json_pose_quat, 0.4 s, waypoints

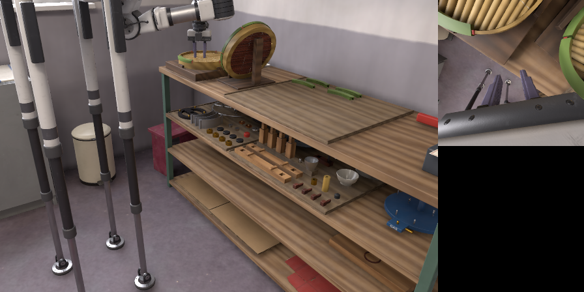R 660 127 957, 1 0 -100, 72 -69 1, 36. Base. Camera -405 -1391 1365, 56 70 -44, 79 -61 2
{"arm": {"position": [0.660, 0.127, 0.957], "rotation": [0.001, 0.920, 0.392, 0.004], "gripper": 0.036}, "base": [0.000, 0.000, 0.000]}

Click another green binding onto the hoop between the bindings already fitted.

{"arm": {"position": [0.587, 0.000, 0.956], "rotation": [-0.001, 0.852, 0.524, -0.001]}}
